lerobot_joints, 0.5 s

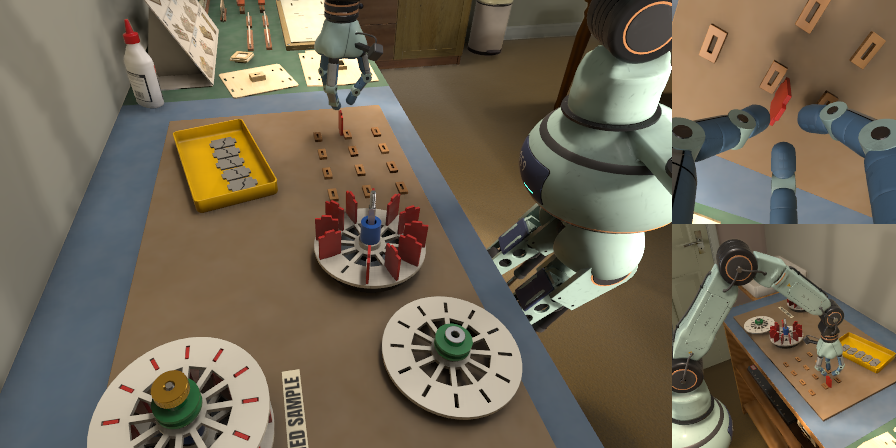R joints 3 22 105 1 44 -16, 467 -21 93, 1 1 -100, 98 22 1, 23, tips 0 -19 147, 17 10 147, -17 9 147. Torso joints 282. Base. Camera 444 801 487, 3 -75 -66, -100 -4 0
{"j1.pos": 2.8, "j2.pos": 22.2, "j3.pos": 105.4, "j4.pos": 1.5, "j5.pos": 44.5, "j6.pos": -16.3, "grip.pos": 16, "thumb_x.pos": 0.0, "thumb_y.pos": -19.4, "thumb_z.pos": 146.5, "index_x.pos": 16.6, "index_y.pos": 9.8, "index_z.pos": 146.5, "middle_x.pos": -16.9, "middle_y.pos": 9.3, "middle_z.pos": 147.0, "t1.pos": 282.2, "forward.pos": 0.0, "left.pos": 0.0, "turn_left.pos": 0.0}

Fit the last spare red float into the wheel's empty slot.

{"j1.pos": 2.6, "j2.pos": 22.9, "j3.pos": 105.2, "j4.pos": 0.7, "j5.pos": 44.8, "j6.pos": -15.2, "grip.pos": 16, "thumb_x.pos": 0.0, "thumb_y.pos": -19.4, "thumb_z.pos": 146.5, "index_x.pos": 16.8, "index_y.pos": 10.3, "index_z.pos": 146.5, "middle_x.pos": -16.8, "middle_y.pos": 9.2, "middle_z.pos": 147.0, "t1.pos": 282.2, "forward.pos": 0.1, "left.pos": 0.0, "turn_left.pos": 0.0}
